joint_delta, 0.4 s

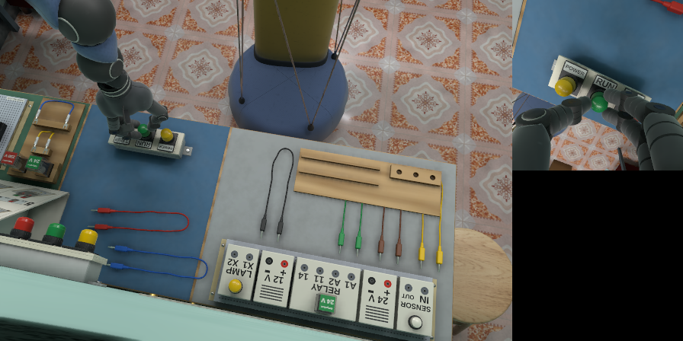R joints 129 54 -132 126 -70 13 -130, 609 -348 90, 0 0 -100, 28 -96 0, 15, tips 0 -20 176, 15 18 178, -15 18 178. Torso joints 574. Base. Camera 1008 -26 949, -34 -5 -94, -9 100 -2

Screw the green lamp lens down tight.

R484506521498485495965485t500510497i500492497m500492497 B500500500
